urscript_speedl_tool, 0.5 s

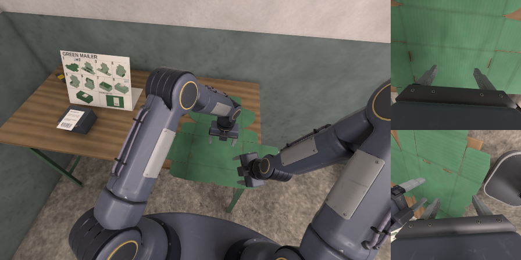R 165 697 310, -27 89 37, 17 42 -89, 79. L 116 732 462, -1 100 0, 99 0 -17, 90. Base. Head 10 54. Camera 1581, 0 81 59, 100 0 0

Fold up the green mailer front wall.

speedl(in_tool([-0.016, 0.074, 0.070, 0.20, 0.01, 0.54]), a=5) # right
rq_move(59) # right
speedl(in_tool([0.000, 0.000, 0.000, 0.00, 0.00, 0.00]), a=5) # left
rq_move(47) # left
set_base([0.000, 0.000, 0.000])
set_head([0.00, 0.00])
